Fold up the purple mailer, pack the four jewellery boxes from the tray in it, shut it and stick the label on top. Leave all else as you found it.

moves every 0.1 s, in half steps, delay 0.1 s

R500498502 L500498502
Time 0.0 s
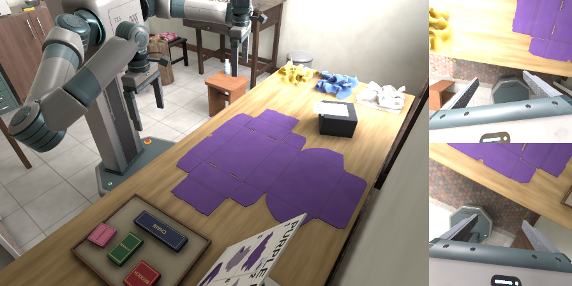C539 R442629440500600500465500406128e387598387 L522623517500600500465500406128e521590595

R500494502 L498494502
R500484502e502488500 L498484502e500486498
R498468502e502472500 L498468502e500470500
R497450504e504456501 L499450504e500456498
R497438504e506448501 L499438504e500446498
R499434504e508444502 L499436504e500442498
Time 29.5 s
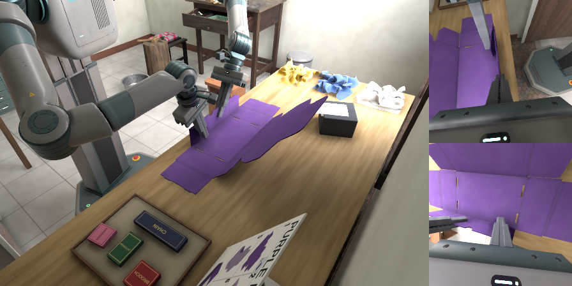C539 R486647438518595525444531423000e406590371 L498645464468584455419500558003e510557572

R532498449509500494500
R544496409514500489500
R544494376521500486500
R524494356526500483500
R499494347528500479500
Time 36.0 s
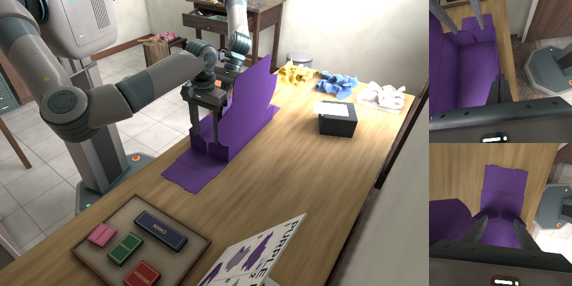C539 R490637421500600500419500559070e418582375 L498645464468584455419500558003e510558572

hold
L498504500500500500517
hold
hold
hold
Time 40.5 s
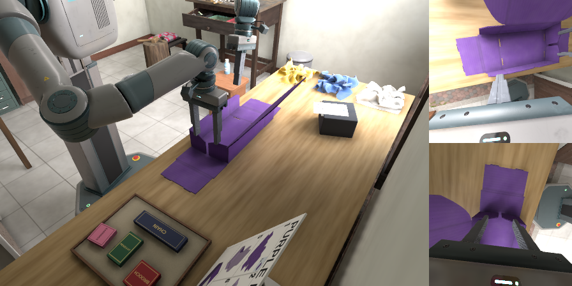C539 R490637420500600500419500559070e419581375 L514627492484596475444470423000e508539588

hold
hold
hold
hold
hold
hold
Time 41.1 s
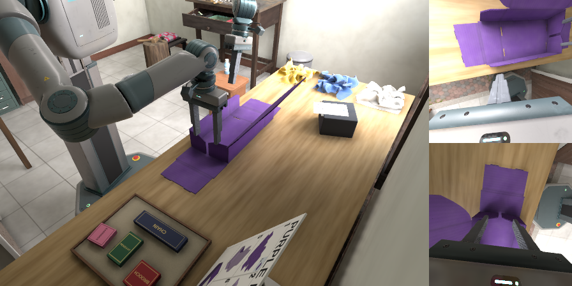C539 R490637420500600500419500559070e419581375 L512628495482595475444469423000e507540592

hold
L500500498
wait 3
L497534495
L496568491e506536481
L496598487e508552469
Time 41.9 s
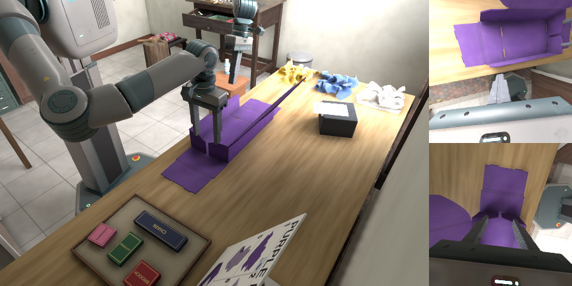C539 R490637420500600500419500559070e419581375 L512630495482595475444469423000e507542591

L503602484e509552463
L523580478
L541548467
L552522451
L548508432
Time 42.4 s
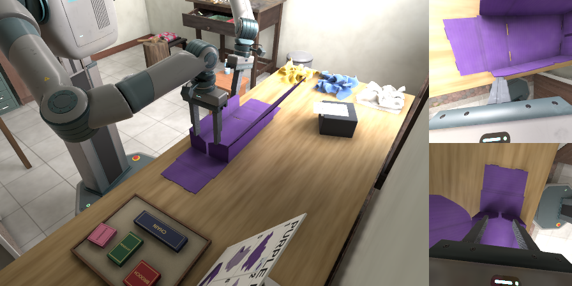C539 R490637420500600500419500559070e419582375 L516646490482595475444469423000e509550582

L531504414
L509500402e513506403
L486498404
L465498416
L447498435
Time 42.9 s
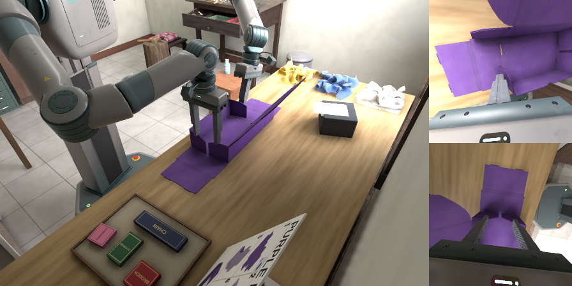C539 R490637420500600500419500559070e419581375 L520647474482595476444469423000e511552566

L436498453
L428498472
L431498489
L448498496
L476498499498500502500
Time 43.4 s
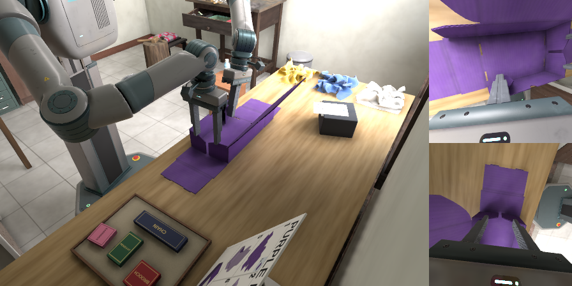C539 R490637420500600500419500559070e419581375 L508647466483595475444470423000e511551562

L514498492495500503500e499508494
L550498485493500507500e500516492
L589496482488500508500e498528491
L618496490486500510500e495540495
L632494511485500505500e495536503
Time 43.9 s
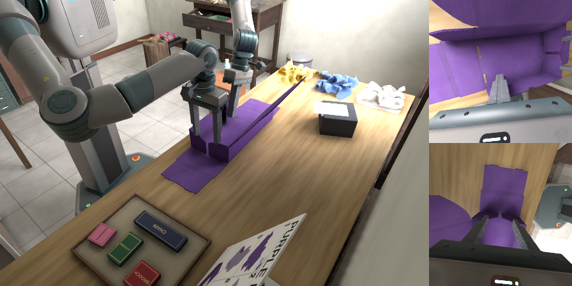C539 R490637421500600500419500559070e419582375 L515646464479593471445464424000e511554562

L634494536484500499500
L629494559483500491500
L625494571484500487500
L625496561487498485500
L621498535490498488500e497520485
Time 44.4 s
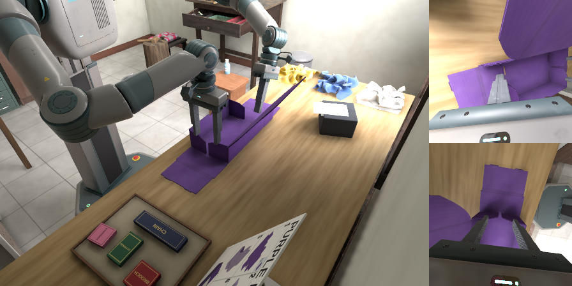C539 R490637421500600500419500559070e419581375 L541645473481590461444458429000e510560568

L599500494e499518441
L565504458e499516412
L520504437501500496500
L484504436
L451504470
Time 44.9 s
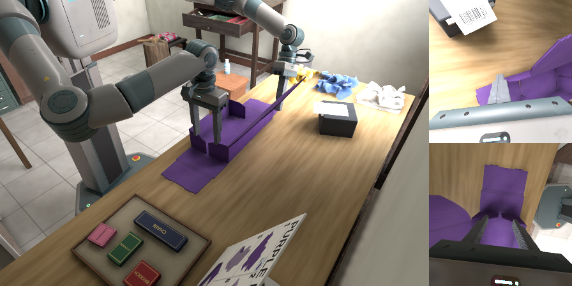C539 R490637421500600500419500559070e419581375 L556646469484589458442457430000e510562557

L429506507
L415506529e500488573
L406508525498500500500e499486571
L400510503495500493500
L398512478490500486500
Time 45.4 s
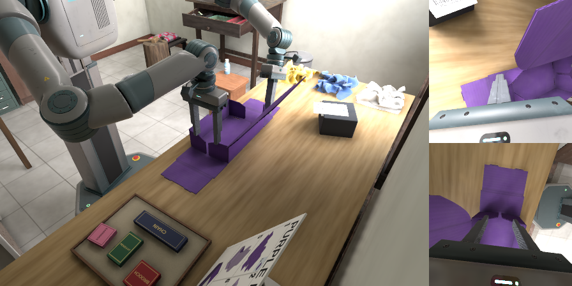C539 R490637421500600500419500559070e419581375 L542647470487590458442459430000e510559569

L411510456494498477500
L428508441499498471500
L451504427506496471500
L473500419507494473500
L495500422508494481500
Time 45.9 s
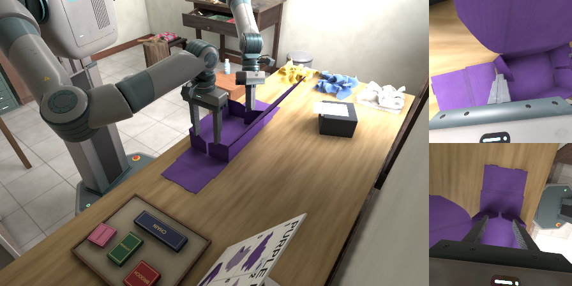C539 R490637421500600500419500559070e419581375 L527650460503590457437468429000e511555564

L510498429507496487500e500494413
L513498452e500494437
L507494473e499496461
L499476496504498499500
L492452511511496498500
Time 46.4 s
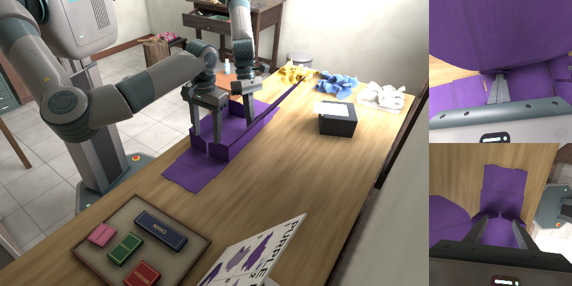C539 R490637421500600500419500559070e419581375 L528650450510591461437476427000e511553553

L487426526517496497500
L484412542523494496500
L481414566529494495500e501416504
L476424585531492496526e499416514
L474444591529492495500
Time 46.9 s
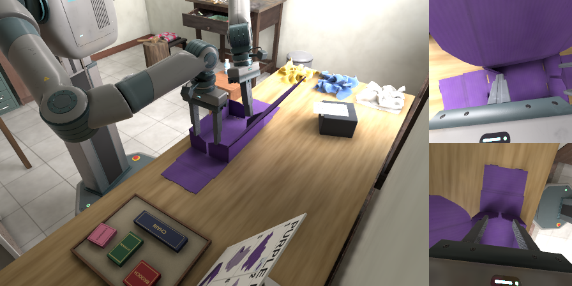C539 R490637421500600500419500559070e419581375 L526635457514595473439487422000e511539554

L476462585525494495535
L480478559519496497500
L489490535
hold
hold
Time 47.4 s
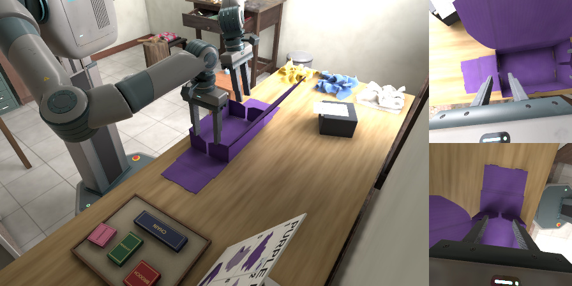C539 R490637421500600500419500559070e419581375 L522629469517598487441499419045e511532557

hold
hold
L500520498
L505544495
L510576492
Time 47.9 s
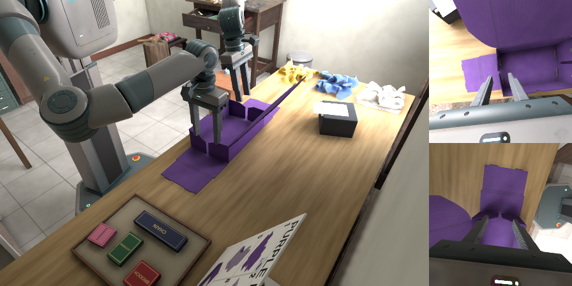C539 R490637421500600500419500559070e419581375 L522632470517598488442500419045e511534557

L514594489e502562470
L514596489e500560469
L512582490
L507554493
L503528496500500498460
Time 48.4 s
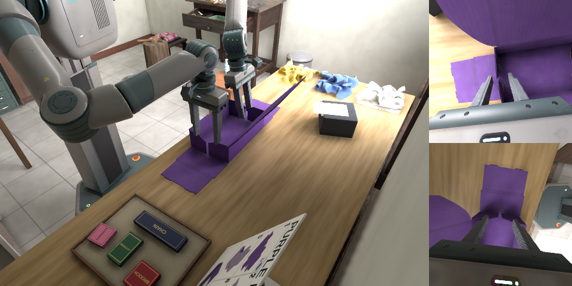C539 R490637421500600500419500559070e419582375 L525648468516598488441500419045e511544552

L500510498500498498460
L500502500500500498460
L498500502500500500488
R498508500
R498492500
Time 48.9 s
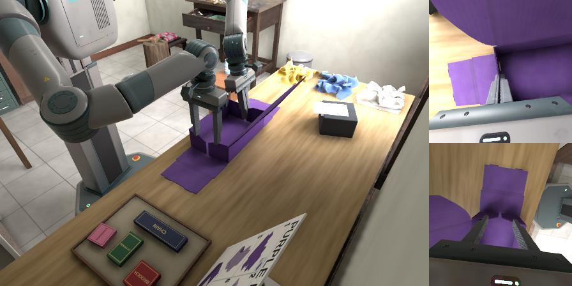C539 R490637421500600500419500559070e419582375 L525650467517598488442500419003e511545551

R496474497500498500500e504472491 L498500500
R486468489501486494500e487458471
R476466479503470486492
R459474468505448476500
R447476459508434471488
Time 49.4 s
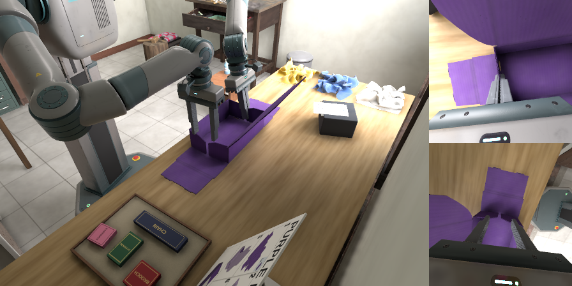C539 R487632418506600502412504547062e414576369 L526650467517598488442500419003e511545551

R440476454509424465500
R436476453509420465488
R436482453505420462500
R438488451503420462489
R441502446498422459500
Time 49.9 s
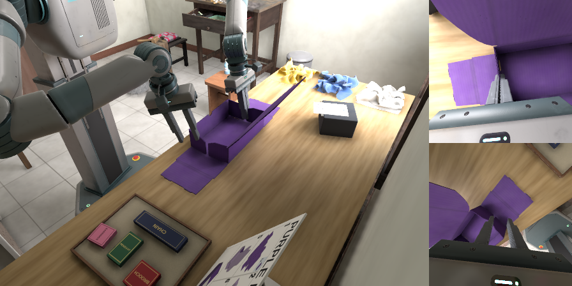C539 R475628408526595515404527497027e386574354 L525650467517598488442500419003e511545551

R444514442494422456493
R447524439493424454500
R447528437491424453492
R449530439491426453500 L500500502496500501500
R450532440488430455495 L501498504493500505500
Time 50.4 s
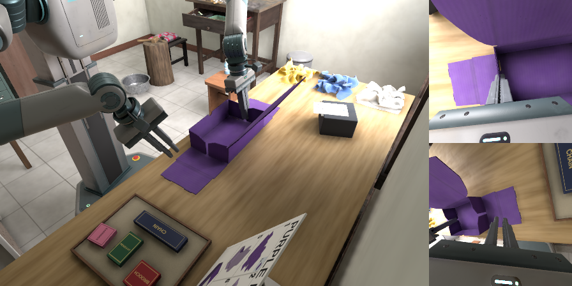C539 R464633396542586529431552450012e356571348 L525650467517598488442500419003e511545552

R455546447492440458500 L501498504488500508500
R462564456493450464495 L501498504486500510500
R472580468497464473500 L501498504486500510500
R481586480499478482500 L501498504488500508500
R499568504 L502498502491500506500
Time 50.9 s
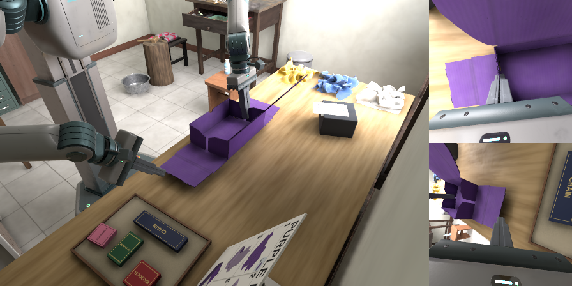C539 R457646388550576542464562430000e342572349 L526650468511597480442491419003e512547558

R517542530501496496500
R528516546e538526505
R530504546e540518504
R522498533
R512500521
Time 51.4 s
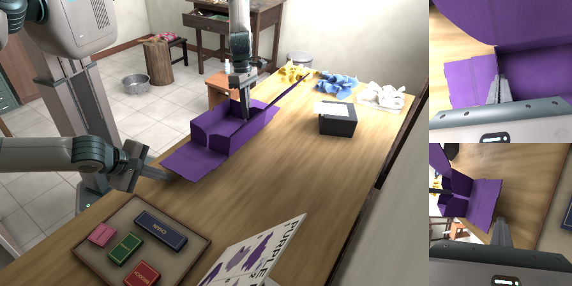C539 R462651394550575543466563430000e347577350 L526650468510597478442488419003e512547559

R504498509
hold
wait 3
L497498504
R499498504 L497498506
hold
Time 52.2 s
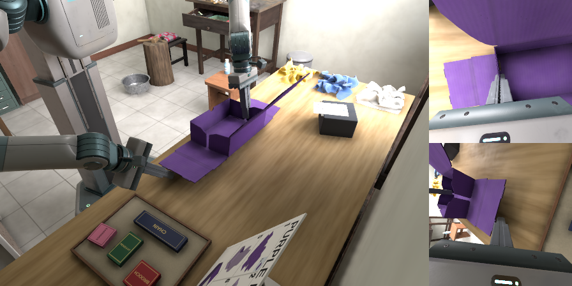C539 R462651395550575543466563430000e348577350 L526650468510597478442488419003e512547559

hold
hold
R503472507498500502500 L498500502500498498500
R506446513 L498500502503498496500
R514416523493502503500 L496500501507500493500
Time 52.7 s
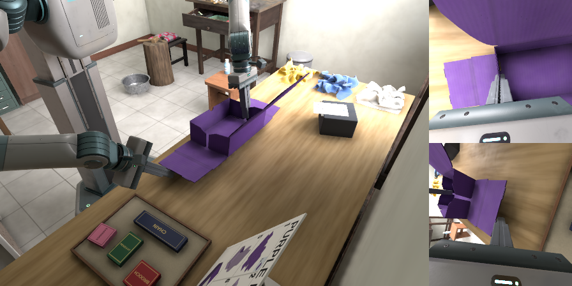C539 R463648395550575542466562430000e348576349 L526650468511597479442489419003e512547559

R521404537491502506500 L496500499512500492500
R533396549488502508500 L496500499512500490500
R543400561486504510500 L498500500512500490500
R551408575486504510500
R558420582486504510500
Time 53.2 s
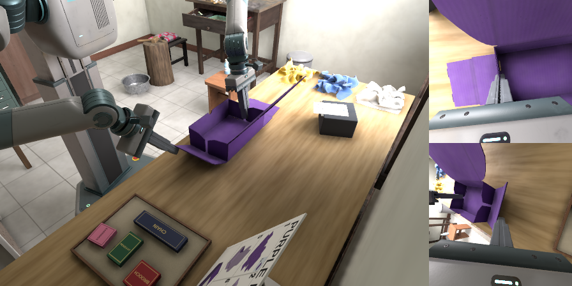C539 R469630405547581536461555426000e359573348 L525650467516598486442498419003e511546553

R560436589484504511500
R560452589481504513500e651496529
R551466575484504511500
R540478559486504510500
R528496544
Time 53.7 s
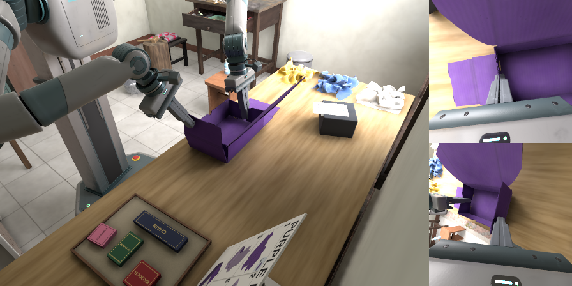C539 R480621420541588525455543422000e385572353 L525650467516598487442499419003e511546553

R524514535495502503535
R519538526498500500500
R517554519498500500540
R517560519500500500540
R516562523498500502533
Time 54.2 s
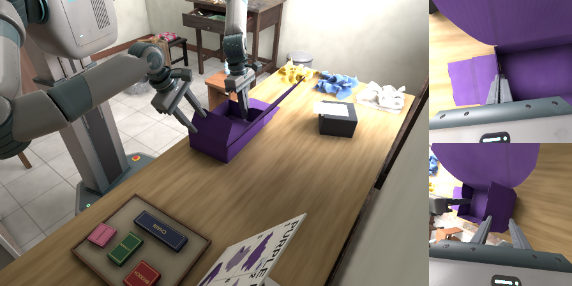C539 R484628425540589523454541421075e392576357 L525650468517598487441500419003e511545552

R520560532491502506500
R520564536481504513488
R513562529472508519500
R505558517465510524491
R495554503463510525500
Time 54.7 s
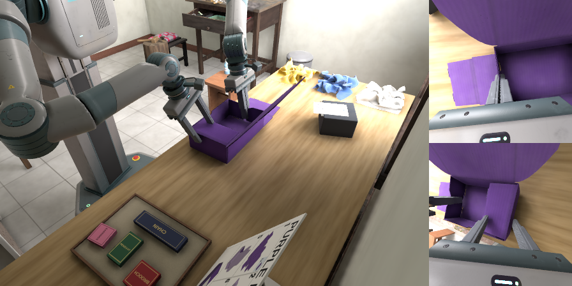C539 R488640431532594511448527419065e404581365 L525650468517598488442500419003e511545552

R491548494463510525488
R488540490467508522500
R488538490472506519490
R488528488481504513489
R488522488491502506488
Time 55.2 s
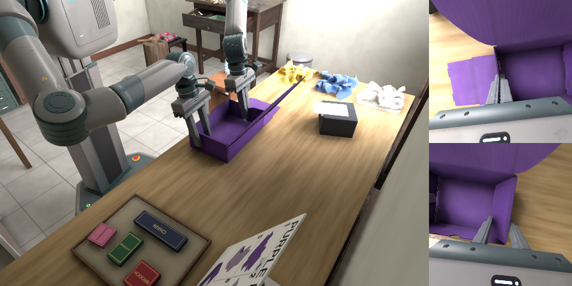C539 R486648429518598489442502419042e417581374 L525650468517598488442500419003e511545552

R485512481
R483506481500500500478
R485502481498500502500
R488504488493500505500 L498498500500500500500
hold
